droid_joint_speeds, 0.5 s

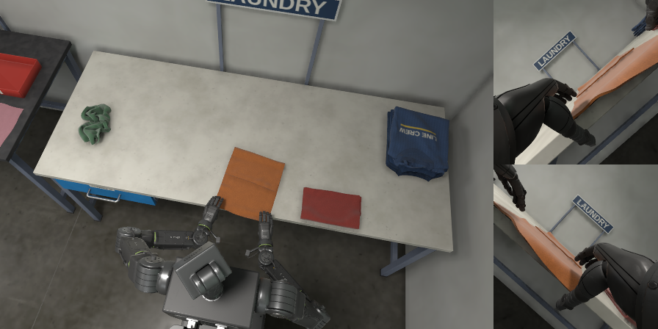R joints -4 34 -46 109 -65 -39 91, 448 -112 808, 66 11 -74, 73 13 67, 75, tips 12 -5 105, 18 83 105, 4 83 105, -11 83 102, -24 83 88. L joints 33 41 -90 104 -53 -62 109, 480 96 807, 66 -12 -74, -73 13 -67, 76, tips 12 5 105, 18 -83 105, 3 -83 105, -11 -84 102, -23 -82 89. Torso joints 755. Base. Camera -108 -108 2467, 45 6 -89, 18 -98 2

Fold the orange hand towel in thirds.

[0.01, -0.06, 0.00, -0.16, -0.16, 0.06, 0.16, 0.08, 0.000, 0.000, 0.000, 0.000, 0.000, 0.000, 0.000, 0.000, 0.000, 0.000, 0.000, 0.000, 0.000, 0.000, 0.000, -0.03, -0.06, 0.00, -0.16, -0.08, 0.05, 0.10, 0.07, 0.000, 0.000, 0.000, 0.000, 0.000, 0.000, 0.000, 0.000, 0.000, 0.000, 0.000, 0.000, 0.000, 0.000, 0.000, 0.000, 0.000, 0.000, 0.000]
